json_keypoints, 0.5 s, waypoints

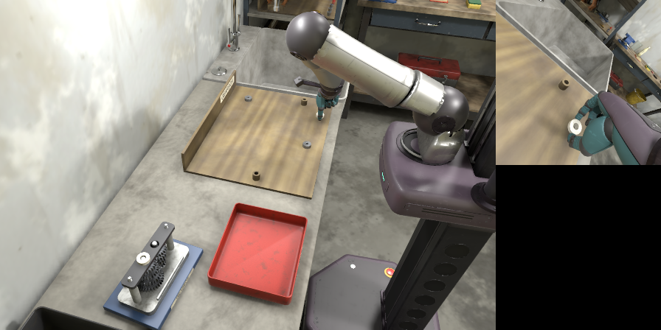R 315 -368 889, -1 0 -100, -1 -100 0, 15, tips 15 26 124, 15 68 125, 7 44 74, -10 40 66, -21 39 59. Base. Camera 357 810 1697, 13 -72 -68, -98 -20 1
{"arm": {"points": [315.9, -368.2, 1009.4, 315.4, -350.4, 889.4, 315.1, -385.1, 889.3], "thumb": [15.2, 26.2, 124.4], "index": [15.4, 68.1, 125.2], "middle": [6.5, 43.7, 74.2], "ring": [-10.2, 40.1, 65.8], "little": [-21.2, 39.1, 59.5]}, "base": [0.0, 0.0, 0.000]}

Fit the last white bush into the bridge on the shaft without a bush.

{"arm": {"points": [315.9, -368.1, 1009.4, 315.4, -357.7, 889.4, 315.3, -377.7, 889.3], "thumb": [16.2, 38.1, 121.5], "index": [17.3, 56.4, 122.4], "middle": [6.5, 43.7, 71.2], "ring": [-10.3, 40.0, 62.8], "little": [-20.3, 39.1, 56.3]}, "base": [-0.2, 0.0, 0.000]}
